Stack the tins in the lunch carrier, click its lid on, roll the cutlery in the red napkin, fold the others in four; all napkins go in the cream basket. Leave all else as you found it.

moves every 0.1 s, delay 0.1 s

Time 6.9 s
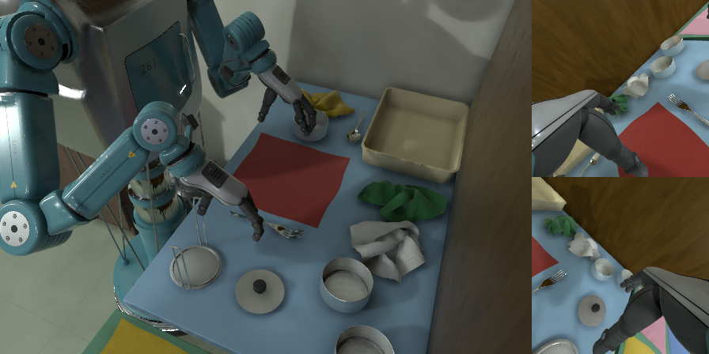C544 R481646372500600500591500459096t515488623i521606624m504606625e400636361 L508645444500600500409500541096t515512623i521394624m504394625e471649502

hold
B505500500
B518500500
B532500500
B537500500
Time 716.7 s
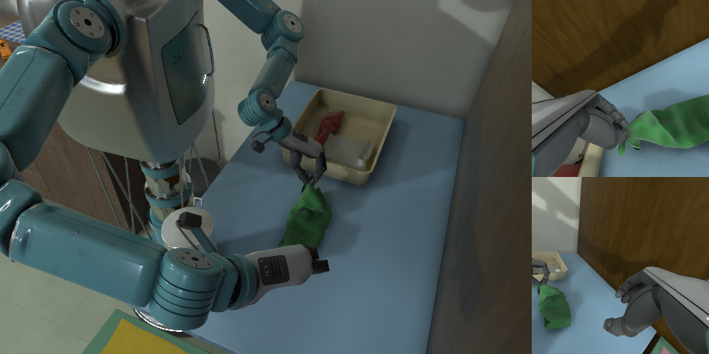C544 R506636340511586550598482510042t515518625i521575625m504575625e413586335 L524678431510598484401511501000t516459623i520444625m505445624e508621510

L503512512503500501500
L503510510503500500500
L502510509503500500500
L502509509503500501500
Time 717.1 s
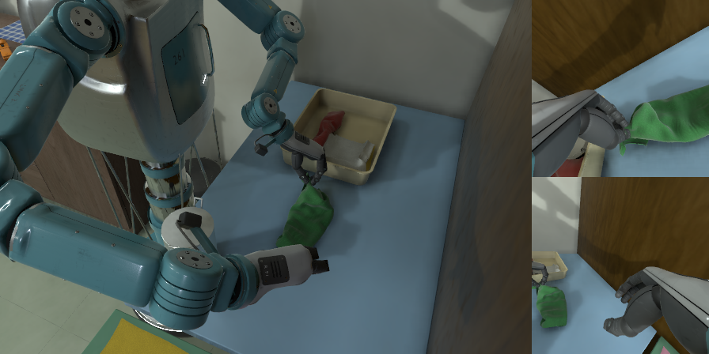C544 R506636340511586550598482510042t515518625i521575625m504575625e413586335 L525684437510599489401510502000t516459623i520444625m505445624e508623513

L502509509
L502508507502501500500
L502507506502501500500
L502505505e502498501
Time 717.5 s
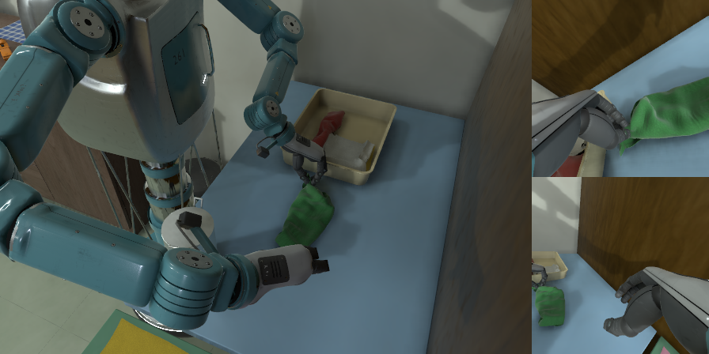C544 R506636340511586550598482510042t515518625i521575625m504575625e413586335 L526687440509599492400509503000t516459623i520444625m505445624e508624515

L501503504501499500500
hold
hold
hold
hold
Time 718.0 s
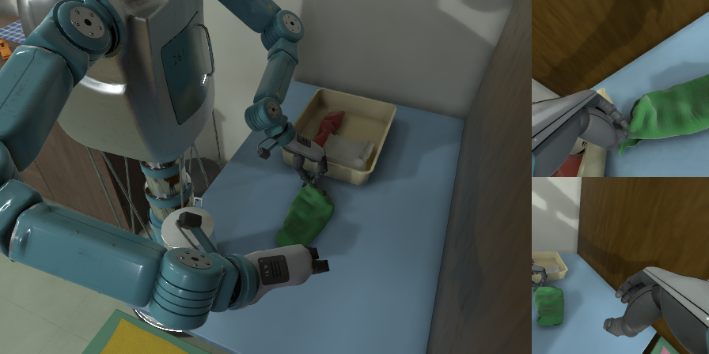C544 R506636340511586550598482510042t515518625i521575625m504575625e413586335 L526688441509599493400509502000t516459623i520444625m505445624e508623515

L500501500t502480491i500514494m499506497
Lt501494497i500504498m499498499
Lt500510501i500491500m499489500
Lt499516502i500487501m500487501
Lt499519502i500485501m500488501
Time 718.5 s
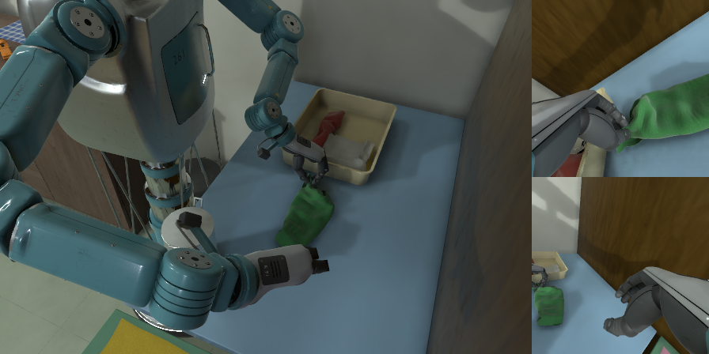C544 R506636340511586550598482510042t515518625i521575625m504575625e413586335 L526688441509599493400509502013t516465623i521438625m504436624e508623515

Lt499511501i500492501m500494501
Lt500504500i500498500m500498500
hold
Lm500501500
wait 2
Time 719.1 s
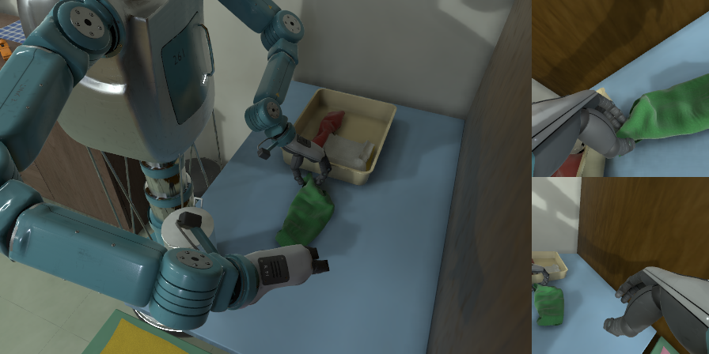C544 R506636340511586550598482510042t515518625i521575625m504575625e413586335 L526688441509599493400509502030t515476624i521431625m504431625e508623515

R501501501 L500499500
R501502503499500500500t500501500i500499500m500499500
R501504505 L500499500500501501500
R500506507499501501500t500502500m500501500 L500498501
R501507509498502501500t500501500i500499500m500499500 L500497501500501500500
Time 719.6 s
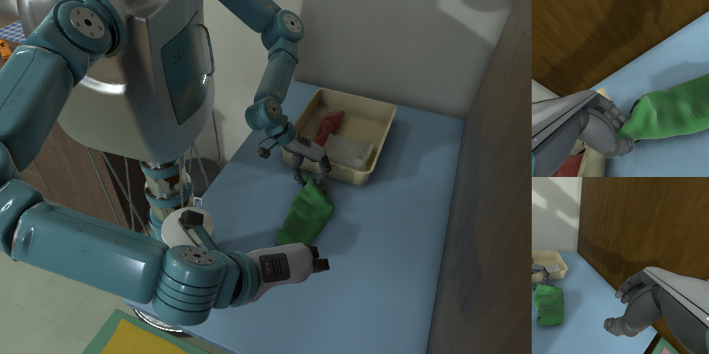C544 R507637342511587549598483510040t515519625i521574625m504575625e412586335 L526688441508599493400508503030t515476624i521431625m504431625e509623516

R502507510498502500500m500501500 L500497500
R502508510498502500500i500499500m500498500 L500497500
R501509509498502501500t500501500i500499500m500498500 L500497500500501500500
R501509510498502501500t500504499i500498500m500499500 L501497501
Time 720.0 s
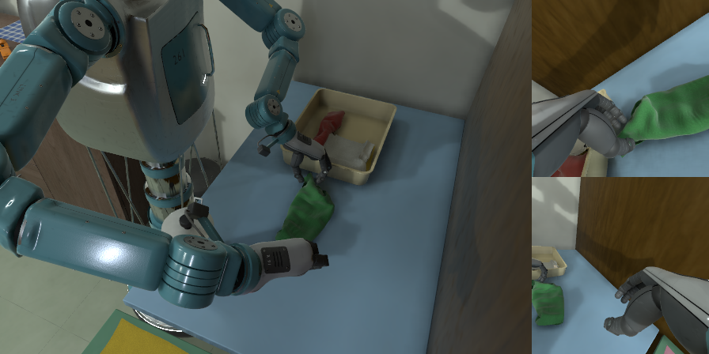C544 R507640346511588546598483508039t515520625i521574625m504574625e411586335 L526687441508599493400509504030t515476624i521431625m504431625e509623516

R502508510498502501500t500502500m500499500 L501498501
R502508510t500503500i500498500 L500497501
R501508510498501501500t500506499i500496499m500498500 L500497501500501500500
R501508511498502501500t500501500i500499500m499500500 L501497501
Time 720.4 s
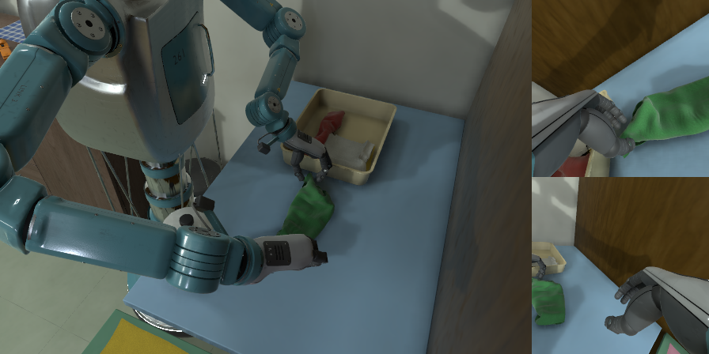C544 R508645350511590543599485506033t515524624i521571625m504573625e411586335 L526685442508599493401509505030t515476624i521431625m504431625e510622517

R502508511498502500500t500499500m500498500 L501497501
R502508510498502500500 L500497500500501500500
R501508510498502501500t500499500 L500497500
R501508510t500503500i500498500 L500497501500501500500
